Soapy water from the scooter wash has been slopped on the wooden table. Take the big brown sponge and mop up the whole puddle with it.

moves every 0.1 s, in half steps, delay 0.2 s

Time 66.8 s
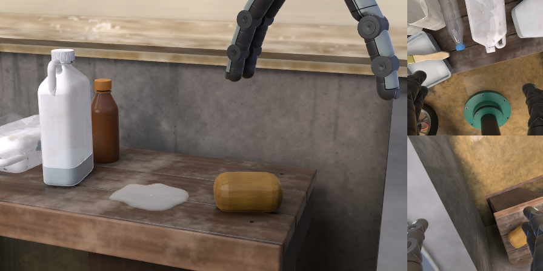C516 R523530378500600500420500560126t500425646i512574647m488574647e477427348 L392530473500600500580500440126t500575645i512426647m488426647e361419435

hold
R497504506500502500500t500506500i500494500m500494500
R496508516501506499500t500512500i500489500m500489500
R494514530506512497500t500511500i500489500m500489500
R491522543508518494500t500503501i500498501m500498501
R488528557510524492500t500512502i500491502m500491502
R486532571512528492500t500500499i500498499m500498499
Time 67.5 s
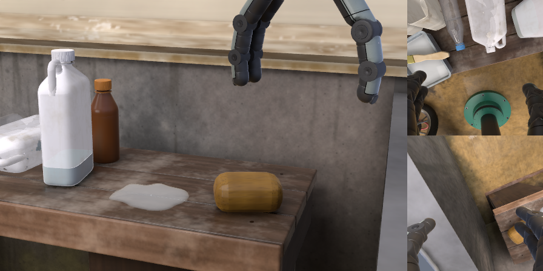C516 R522532384503600503425500566110t500436646i512563647m488563647e476429351 L392531473500600500580500440126t500575645i512426647m488426647e361419435

R485536576514530491500t500500499i500499499m500499499
R487538580515532489500t500498499i500502499m500502499
R485538581514532491500t500514501i500491501m500491501
R487536580514532488500t500500499i500500499m500500499
R484538580514532488500t500497499
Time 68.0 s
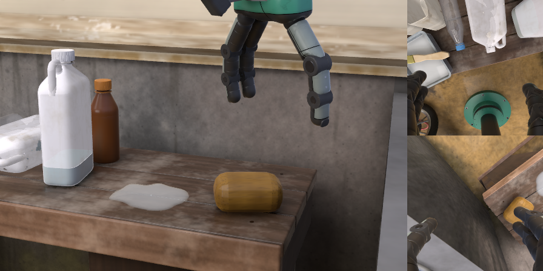C516 R519542404512599512446496584101t500441647i512559647m488559647e470437362 L392531473500600500580500440126t500575645i512426647m488426647e361419435

R485538581515530489500i500505499m500505499
R485540579515530489500
R486544577515532489500
R485542579515532489500
R484542577514532488500
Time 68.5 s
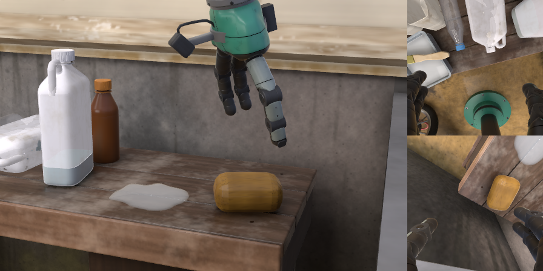C516 R515553425525595518473489596105t500438646i512561647m488561647e462450376 L392531473500600500580500440126t500575645i512426647m488426647e361419435

R488538570512528490500
R491532563511524491500
R492526547510520492500
R493516534507514493500
R497508519504508496500
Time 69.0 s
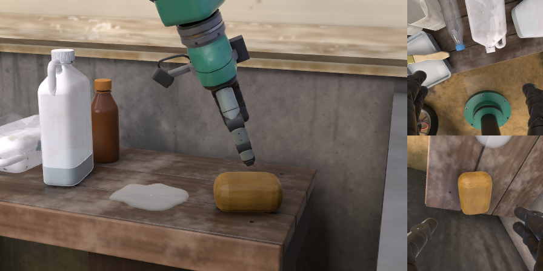C516 R512563443537591520496480598106t500438646i512561647m488561647e453465388 L392531473500600500580500440126t500575645i512426647m488426647e361419435

R499504507
hold
hold
R503512500500498500500t500505500i500497500m500497500
R506528500499498501500t500507500i500495500m500495500
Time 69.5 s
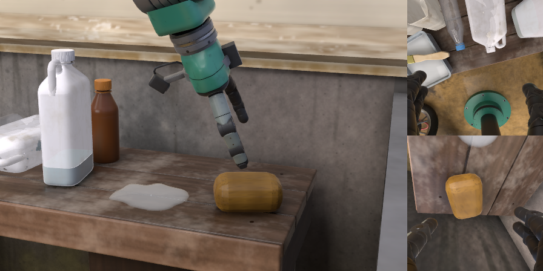C516 R511564445539590520499479598106t500438646i512561647m488561647e451467390 L392531473500600500580500440126t500575645i512426647m488426647e361419435

R510546498499498501500t500506500i500495500m500495500
R513556498497496500500t500502500i500495500m500495500
R511558497496496502500i500495500m500495500
R508554497497496503500t500501500i500495500m500495500
R508540500499496501500t500502500
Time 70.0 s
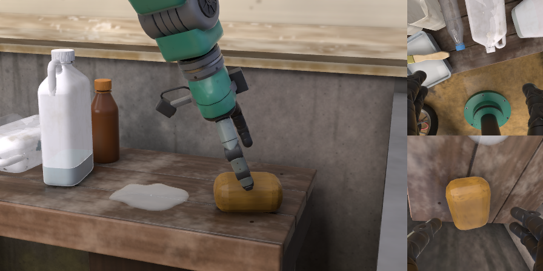C516 R514576445537591518497482598093t500444646i512554647m488554647e453481389 L392531473500600500580500440126t500575645i512426647m488426647e361419435

R506530500t500503500
R504516498t500501500i500498500m500498500
Rt500507500i500493500m500493500
Rt500501500i500499500m500499500
Rt500501500i500502500m500502500
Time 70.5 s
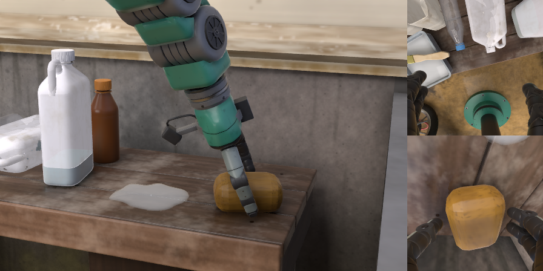C516 R515583444536591518495482598085t500447646i512550647m488550647e455490388 L392531473500600500580500440126t500575645i512426647m488426647e361419435

Rt500500499i500497500m500497500
Rt500507500i500490500m500490500
Rt500512500i500488500m500488500
Rt500511500i500488500m500488500
Rt500508500i500488500m500488500
